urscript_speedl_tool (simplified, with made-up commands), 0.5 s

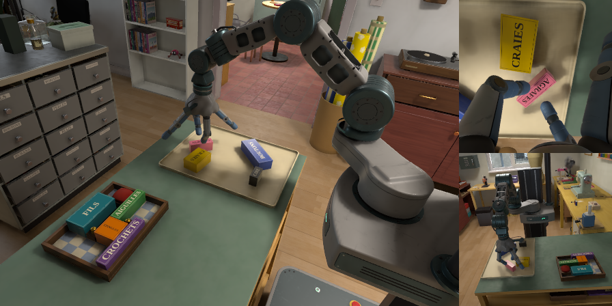R -54 537 847, 0 100 0, -38 0 92, 32, tips 0 -25 157, 124 0 138, 0 25 158, -124 0 138. Base. Camera 605, 5 58 81, 100 -8 0

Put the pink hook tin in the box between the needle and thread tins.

speedl(in_tool([0.000, 0.000, 0.023, 0.00, -0.01, 0.01]), a=5)
rq_move(251)
set_thumb([0.000, 0.015, 0.000])
set_index([0.000, 0.000, 0.000])
set_middle([0.000, -0.017, 0.000])
set_ring([0.000, 0.000, 0.000])
set_base([0.000, 0.000, 0.000])
